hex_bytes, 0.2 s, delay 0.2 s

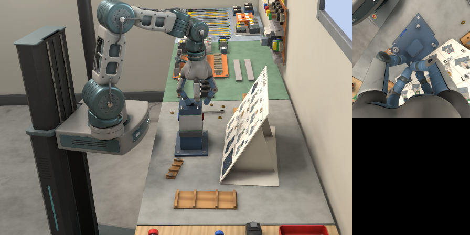R 39 712 1569, 0 100 0, 100 0 -6, 42, tips 0 -31 157, 9 0 151, 0 30 157, -9 0 151. Base. Camera 1713, -2 44 90, 100 5 0

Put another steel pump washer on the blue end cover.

801800828800800800BC7800800800800800800800800800800800800800800800
